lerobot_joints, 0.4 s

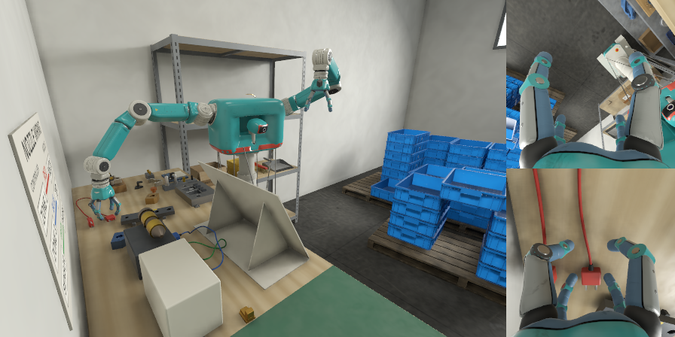R joints 41 97 -104 61 138 -47 -112, 197 -778 23, -7 -2 -100, 44 90 -5, 66, tips 0 -40 123, 40 0 123, 0 39 123, -40 0 123. L joints 108 44 -67 78 -70 108 -28, 467 129 433, 0 0 -100, 0 -100 0, 126, tips 0 73 123, 73 0 123, 0 -73 123, -73 0 123. Torso joints 533. Base. Camera 1312 -681 510, -83 46 -30, 49 87 -1
{"right_j1.pos": 41.2, "right_j2.pos": 97.1, "right_j3.pos": -103.6, "right_j4.pos": 61.1, "right_j5.pos": 138.5, "right_j6.pos": -47.2, "right_j7.pos": -111.5, "right_grip.pos": 52, "right_thumb_x.pos": 0.0, "right_thumb_y.pos": -39.6, "right_thumb_z.pos": 123.3, "right_index_x.pos": 39.6, "right_index_y.pos": 0.0, "right_index_z.pos": 123.2, "right_middle_x.pos": 0.0, "right_middle_y.pos": 39.4, "right_middle_z.pos": 123.2, "right_ring_x.pos": -39.6, "right_ring_y.pos": 0.0, "right_ring_z.pos": 123.0, "left_j1.pos": 108.3, "left_j2.pos": 43.9, "left_j3.pos": -66.6, "left_j4.pos": 77.7, "left_j5.pos": -69.5, "left_j6.pos": 108.3, "left_j7.pos": -27.9, "left_grip.pos": 100, "left_thumb_x.pos": 0.0, "left_thumb_y.pos": 72.7, "left_thumb_z.pos": 123.1, "left_index_x.pos": 72.8, "left_index_y.pos": 0.0, "left_index_z.pos": 123.1, "left_middle_x.pos": 0.0, "left_middle_y.pos": -72.8, "left_middle_z.pos": 123.1, "left_ring_x.pos": -72.8, "left_ring_y.pos": 0.0, "left_ring_z.pos": 123.1, "t1.pos": 532.7, "forward.pos": 0.0, "left.pos": 0.0, "turn_left.pos": 0.0}

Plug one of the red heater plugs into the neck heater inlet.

{"right_j1.pos": 39.7, "right_j2.pos": 95.3, "right_j3.pos": -103.3, "right_j4.pos": 59.4, "right_j5.pos": 139.6, "right_j6.pos": -46.4, "right_j7.pos": -112.2, "right_grip.pos": 44, "right_thumb_x.pos": 0.0, "right_thumb_y.pos": -30.6, "right_thumb_z.pos": 123.3, "right_index_x.pos": 31.6, "right_index_y.pos": 0.0, "right_index_z.pos": 123.2, "right_middle_x.pos": 0.0, "right_middle_y.pos": 31.3, "right_middle_z.pos": 122.9, "right_ring_x.pos": -31.3, "right_ring_y.pos": 0.0, "right_ring_z.pos": 122.8, "left_j1.pos": 108.3, "left_j2.pos": 43.8, "left_j3.pos": -66.7, "left_j4.pos": 77.5, "left_j5.pos": -69.5, "left_j6.pos": 108.3, "left_j7.pos": -28.0, "left_grip.pos": 100, "left_thumb_x.pos": 0.0, "left_thumb_y.pos": 72.7, "left_thumb_z.pos": 123.1, "left_index_x.pos": 72.8, "left_index_y.pos": 0.0, "left_index_z.pos": 123.1, "left_middle_x.pos": 0.0, "left_middle_y.pos": -72.8, "left_middle_z.pos": 123.1, "left_ring_x.pos": -72.8, "left_ring_y.pos": 0.0, "left_ring_z.pos": 123.1, "t1.pos": 532.6, "forward.pos": 0.0, "left.pos": 0.0, "turn_left.pos": 0.0}
